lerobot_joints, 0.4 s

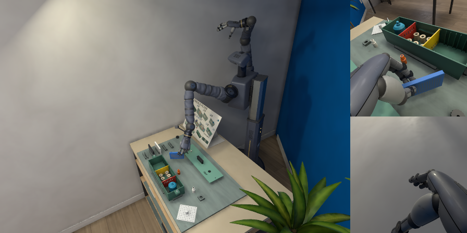R joints 163 12 -53 73 87 -104 36, 222 8 826, 68 7 -73, 59 54 60, 96, tips 15 -12 123, 21 106 124, 4 106 125, -13 107 122, -28 104 102. L joints 128 42 121 107 -4 -21 -98, 199 745 99, 34 24 -91, 57 -82 0, 4, tips 15 -37 124, 23 -56 125, 6 -56 124, -10 -41 57, -22 -41 52. Torso joints 695. Base. Camera -627 1666 1219, 56 -63 -53, -78 -62 -10
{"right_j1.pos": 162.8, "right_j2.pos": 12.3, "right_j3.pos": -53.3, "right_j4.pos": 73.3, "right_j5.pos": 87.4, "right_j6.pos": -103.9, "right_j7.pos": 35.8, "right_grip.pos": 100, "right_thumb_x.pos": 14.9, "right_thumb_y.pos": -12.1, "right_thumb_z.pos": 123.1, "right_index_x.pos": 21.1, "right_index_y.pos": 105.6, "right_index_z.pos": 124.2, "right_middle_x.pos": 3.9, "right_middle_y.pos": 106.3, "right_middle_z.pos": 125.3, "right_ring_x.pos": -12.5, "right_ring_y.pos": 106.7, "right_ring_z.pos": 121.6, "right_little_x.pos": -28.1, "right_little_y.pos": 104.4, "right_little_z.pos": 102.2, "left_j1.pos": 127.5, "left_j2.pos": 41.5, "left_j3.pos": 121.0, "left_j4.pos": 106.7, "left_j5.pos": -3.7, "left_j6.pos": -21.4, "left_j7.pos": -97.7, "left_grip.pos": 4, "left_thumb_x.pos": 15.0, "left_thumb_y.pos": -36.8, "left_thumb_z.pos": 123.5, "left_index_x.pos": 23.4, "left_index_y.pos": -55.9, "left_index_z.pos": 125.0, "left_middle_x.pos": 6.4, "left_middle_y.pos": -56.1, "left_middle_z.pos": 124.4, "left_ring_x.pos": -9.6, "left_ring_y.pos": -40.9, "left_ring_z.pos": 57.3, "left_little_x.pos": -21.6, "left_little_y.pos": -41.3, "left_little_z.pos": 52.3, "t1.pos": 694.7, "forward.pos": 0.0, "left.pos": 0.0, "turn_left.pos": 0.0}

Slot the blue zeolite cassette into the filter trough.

{"right_j1.pos": 162.8, "right_j2.pos": 12.4, "right_j3.pos": -53.2, "right_j4.pos": 73.4, "right_j5.pos": 87.4, "right_j6.pos": -103.9, "right_j7.pos": 35.8, "right_grip.pos": 100, "right_thumb_x.pos": 14.9, "right_thumb_y.pos": -12.0, "right_thumb_z.pos": 123.1, "right_index_x.pos": 21.1, "right_index_y.pos": 105.6, "right_index_z.pos": 124.3, "right_middle_x.pos": 3.9, "right_middle_y.pos": 106.3, "right_middle_z.pos": 125.3, "right_ring_x.pos": -12.6, "right_ring_y.pos": 106.7, "right_ring_z.pos": 121.6, "right_little_x.pos": -28.2, "right_little_y.pos": 104.3, "right_little_z.pos": 102.2, "left_j1.pos": 128.5, "left_j2.pos": 39.9, "left_j3.pos": 119.8, "left_j4.pos": 107.7, "left_j5.pos": -3.9, "left_j6.pos": -21.2, "left_j7.pos": -97.3, "left_grip.pos": 0, "left_thumb_x.pos": 18.0, "left_thumb_y.pos": -62.2, "left_thumb_z.pos": 112.1, "left_index_x.pos": 21.1, "left_index_y.pos": -43.2, "left_index_z.pos": 120.1, "left_middle_x.pos": 5.3, "left_middle_y.pos": -44.3, "left_middle_z.pos": 118.7, "left_ring_x.pos": -10.6, "left_ring_y.pos": -41.9, "left_ring_z.pos": 56.3, "left_little_x.pos": -21.3, "left_little_y.pos": -41.4, "left_little_z.pos": 52.0, "t1.pos": 694.8, "forward.pos": 0.0, "left.pos": 0.0, "turn_left.pos": 0.0}
